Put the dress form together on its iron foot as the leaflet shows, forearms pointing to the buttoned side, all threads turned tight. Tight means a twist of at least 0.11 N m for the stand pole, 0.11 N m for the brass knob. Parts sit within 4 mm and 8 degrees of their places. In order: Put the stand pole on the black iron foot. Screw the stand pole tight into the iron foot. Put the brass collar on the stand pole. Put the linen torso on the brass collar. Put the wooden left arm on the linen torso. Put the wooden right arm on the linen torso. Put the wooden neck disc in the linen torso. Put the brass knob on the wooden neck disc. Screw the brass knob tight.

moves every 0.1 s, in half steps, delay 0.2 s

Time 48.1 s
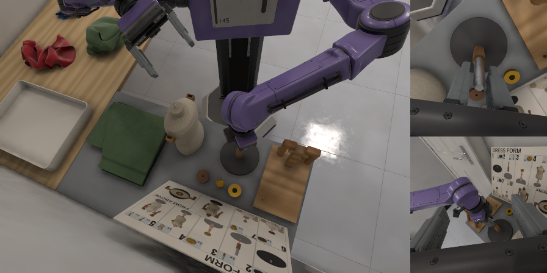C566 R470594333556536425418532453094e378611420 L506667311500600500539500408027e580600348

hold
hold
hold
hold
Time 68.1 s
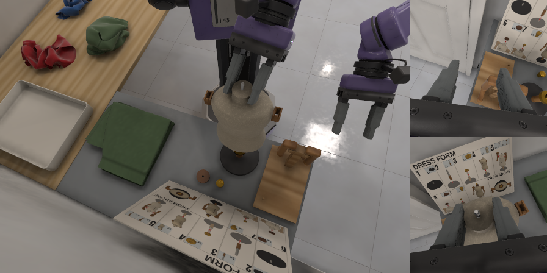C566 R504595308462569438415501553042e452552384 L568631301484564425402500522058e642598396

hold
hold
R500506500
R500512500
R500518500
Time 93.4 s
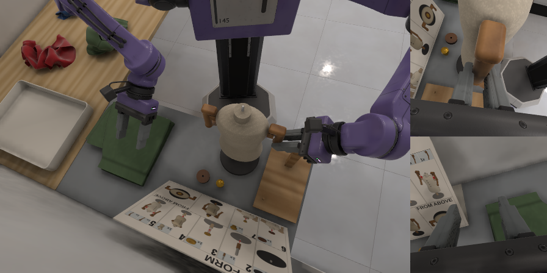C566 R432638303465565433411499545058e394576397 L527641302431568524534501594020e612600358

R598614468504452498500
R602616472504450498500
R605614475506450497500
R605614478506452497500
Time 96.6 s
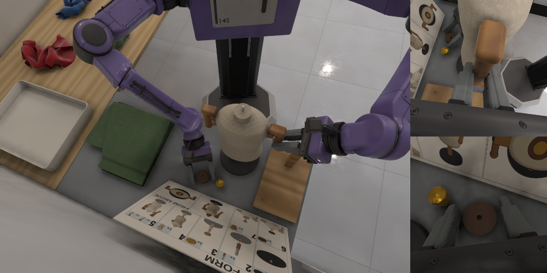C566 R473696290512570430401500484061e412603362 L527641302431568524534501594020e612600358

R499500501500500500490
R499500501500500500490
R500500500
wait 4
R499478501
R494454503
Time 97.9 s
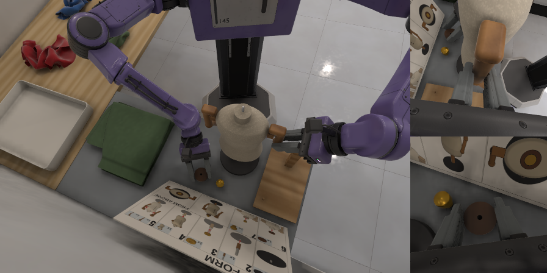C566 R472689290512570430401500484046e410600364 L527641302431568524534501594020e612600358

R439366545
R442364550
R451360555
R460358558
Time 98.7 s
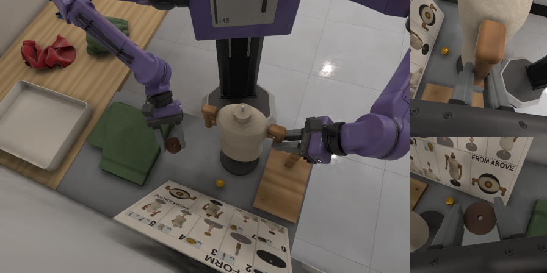C566 R457648304512570430401500484046e394579394 L527641302431568524534501594020e612600358

R558364555501476501500e478528523
R580372550501470501500e496512496
R600382542501468501500e518482478
R619394531501468499500
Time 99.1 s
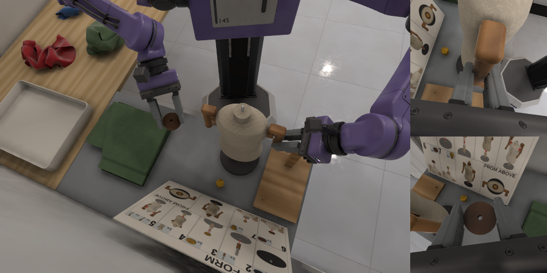C566 R462627313517570431403500476046e388582404 L527641302431568524534501594020e612600358

R631408521501472499500
R640420511501476499500
R637436502499482499500
R630452496
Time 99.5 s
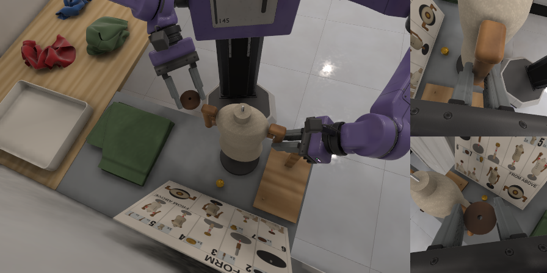C566 R479611318527571435408500462046e393577400 L527641302431568524534501594020e612600358

R607468491499494499500
R580480490
R551490493
hold
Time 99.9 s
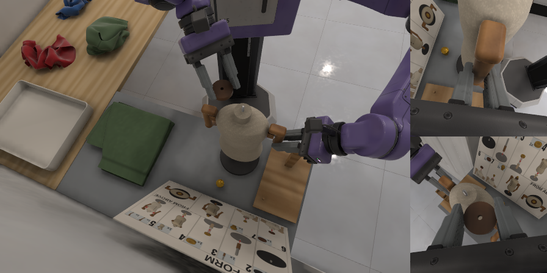C566 R498604317530571436410500457046e405566392 L527641302431568524534501594020e612600358

hold
hold
hold
R507500487
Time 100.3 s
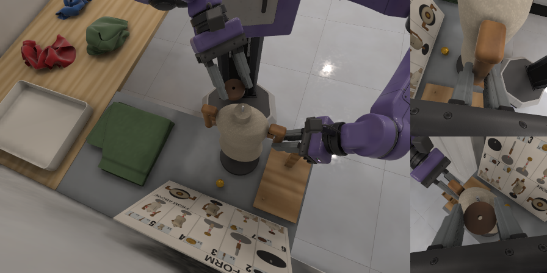C566 R503603317531570436410500456046e410564389 L527641302431568524534501594020e612600358

R513500474
R521500460
R525502452
R523506458
R516510468
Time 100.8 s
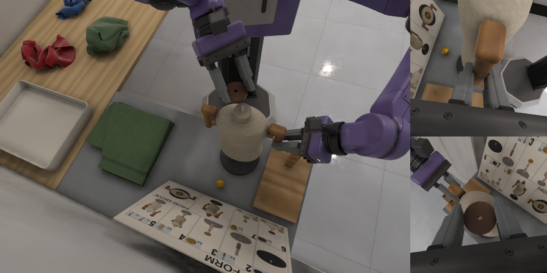C566 R504603314531570436410500456046e412563387 L527641302431568524534501594020e612600358

R508510483
hold
hold
hold
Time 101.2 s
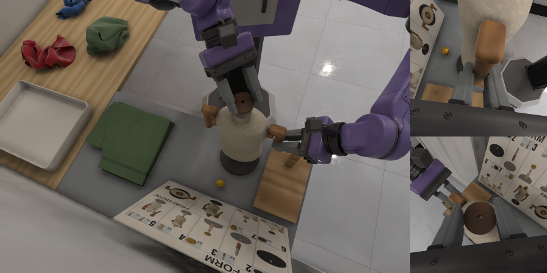C566 R507604308531570436410500456046e416563383 L527641302431568524534501594020e612600358

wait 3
R500502500
R500504500
R500506500
R500506500
R499506501
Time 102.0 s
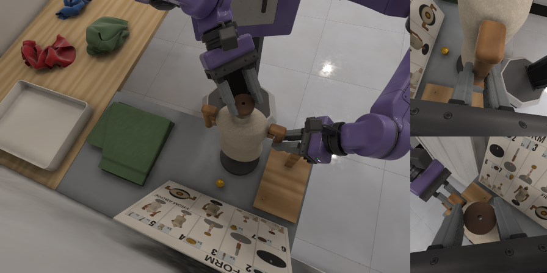C566 R507605308531570436410500456046e416564383 L527641302431568524534501594020e612600358

R499508501
R499510501
R500512500
R500514500
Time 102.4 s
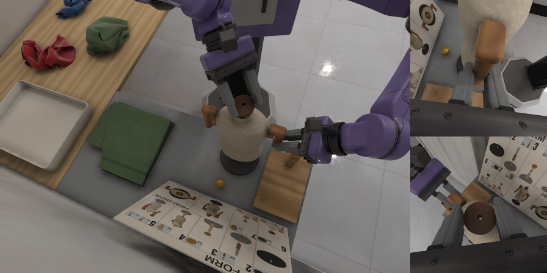C566 R507605308531570436410500456046e416564383 L527641302431568524534501594020e612600358

R500514500
R500514500
R500514500
R500512500
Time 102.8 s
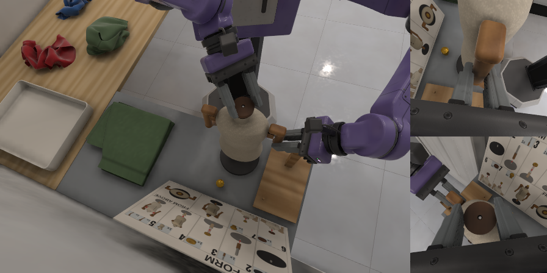C566 R507608308531570436410500456046e416564382 L527641302431568524534501594020e612600358

R500512500
R500510500
R500508500
R499508501
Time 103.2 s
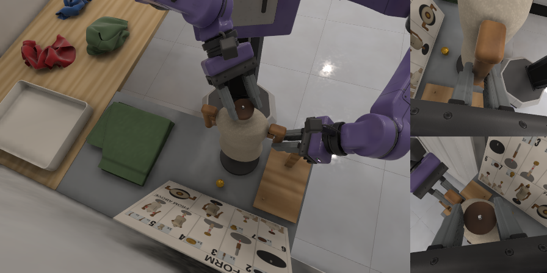C566 R507610308531570436410500456046e416565382 L527641302431568524534501594020e612600358

hold
R500500500 L500500500
hold
hold
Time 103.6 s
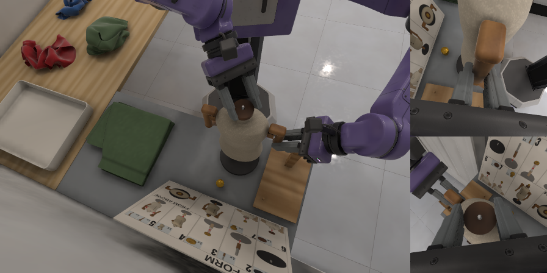C566 R507610308531570436410500456046e416565382 L527641302431568524534501594020e612600358

hold
hold
hold
R500500500500500500515
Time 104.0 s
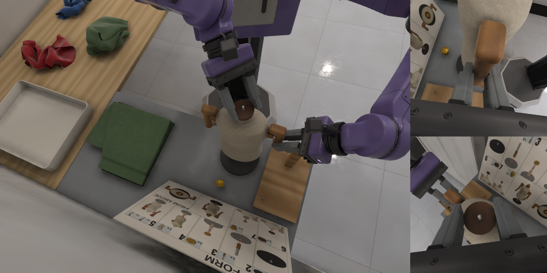C566 R507610308531570436410500456046e416565382 L527641302431568524534501594020e612600358

hold
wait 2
R499496501
R497484506
R495466509
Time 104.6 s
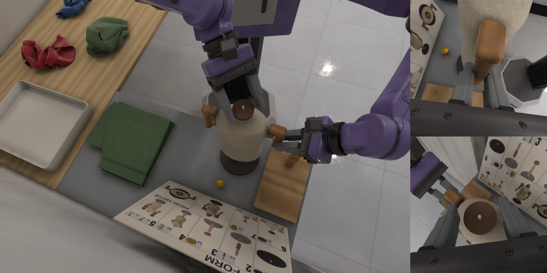C566 R507610308531570436410500456061e416565382 L527641302431568524534501594020e612600358

R493444513
R492426514
R492410514
R495398512
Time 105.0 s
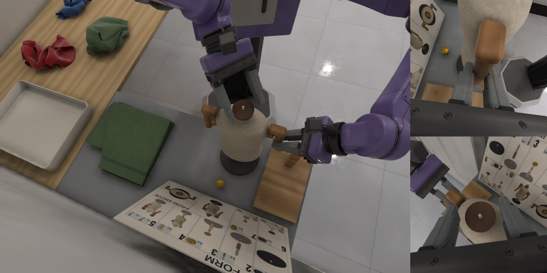C566 R507606309531570436410500456061e416564383 L527641302431568524534501594020e612600358

R497396506
R501404501
R503422497
R504440496
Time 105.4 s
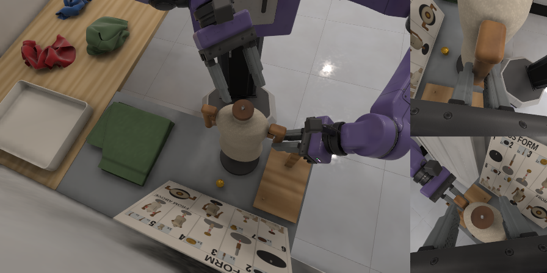C566 R506592310531570436410500456061e416561387 L527641302431568524534501594020e612600358

R503464497
hold
R500492500
hold
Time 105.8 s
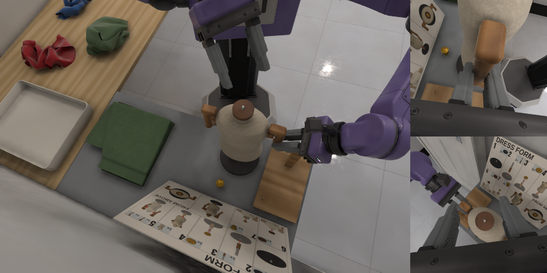C566 R506581310531570436410500456061e418559387 L527641302431568524534501594020e612600358

hold
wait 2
R497502494501502501500
R492508479504506504500e511506483
R483516457510512507500e519516463
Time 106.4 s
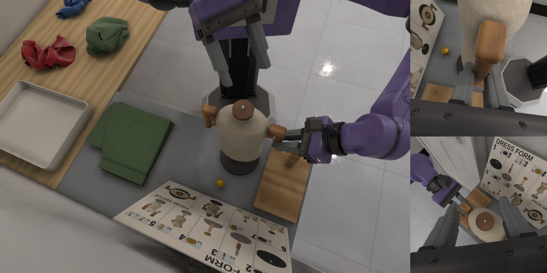C566 R506580310531570436410500456061e419559388 L527641302431568524534501594020e612600358

R474530434517518511500e530530438
R462550415526526513500e540544417
R453574404537532516500e550562402
R446600403546538515500e559580393
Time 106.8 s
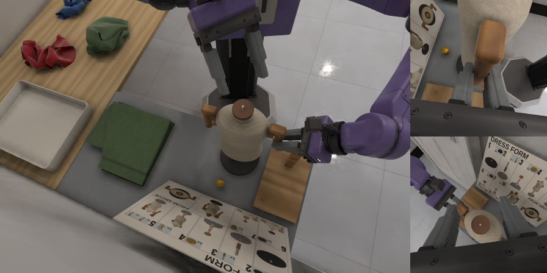C566 R504582305526574438408499460061e421561383 L527641302431568524534501594020e612600359

R443626411556542514500e564596393
R444650428563544509500e566610400
R447664451568544506500e565612413
R457664473567542502500e558614429
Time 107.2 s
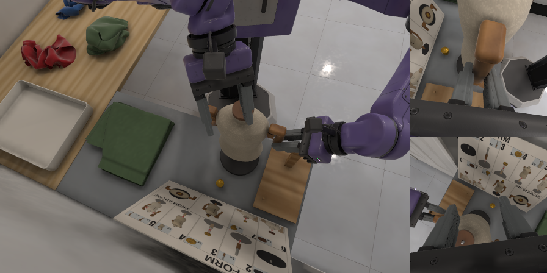C566 R497595291510587452403498477061e429571368 L527641302431568524534501594020e612600359

R469650493562538501500e553602446
R479624505550530500500e540586460
R488588510537522499500
R493550507
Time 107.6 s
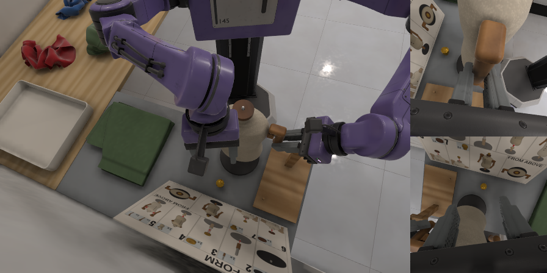C566 R490619284501599484400500499061e438588356 L527641302431568524534501594020e612600359

hold
hold
R499502501
hold
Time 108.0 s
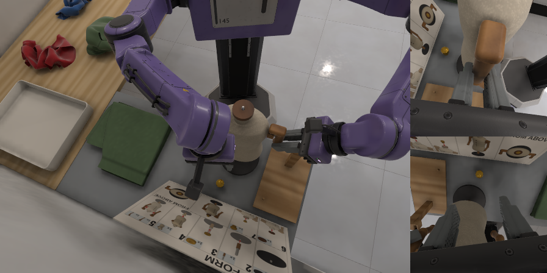C566 R488630285500600500400500508061e442595353 L527641302431568524534501594020e612600359

hold
R492516500
R486536500500502500497
R476566499500506500500
R472590501500508500493
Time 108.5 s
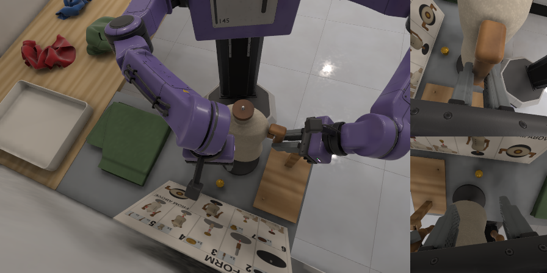C566 R488631285500600500400500509061e442596353 L527641302431568524534501594020e612600359

R470612500500510500500
R475626501500512500493
R485634502500514500500
R493638502500514500500
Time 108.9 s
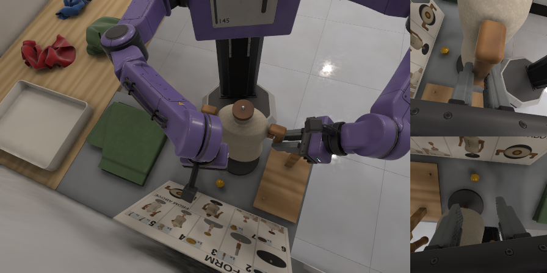C566 R484642285500600500401500512051e436602352 L527641302431568524534501594020e612600359

R507638501500514500500
R517636499500514500500e511580500
R528624502500512500500e523574499
R531608502500510500497
